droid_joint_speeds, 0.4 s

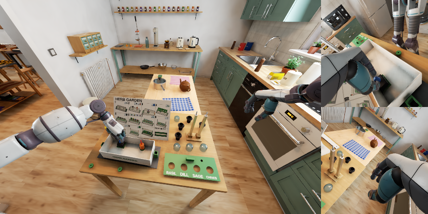R joints 103 85 -84 122 73 -60 31, 597 -404 344, 0 0 -100, 98 18 0, 35, tips 21 30 153, 34 85 155, 9 86 154. L joints 48 63 -45 102 103 -80 -83, 529 332 87, 0 0 -100, 31 95 0, 9, tips 21 -37 153, 23 -80 155, 9 -54 85. Torso joints 529. Base. Camera 161 10 714, 75 9 -65, 12 -99 0

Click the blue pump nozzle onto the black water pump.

[0.00, 0.00, 0.00, 0.00, 0.00, 0.00, 0.00, 0.70, 0.000, 0.000, 0.000, 0.000, 0.000, 0.000, 0.000, 0.000, 0.000, 0.01, 0.01, 0.01, 0.02, 0.01, -0.01, 0.02, 0.91, 0.000, 0.000, 0.000, 0.000, 0.000, 0.000, 0.000, -0.002, 0.012, 0.000, 0.000, 0.000, 0.000]
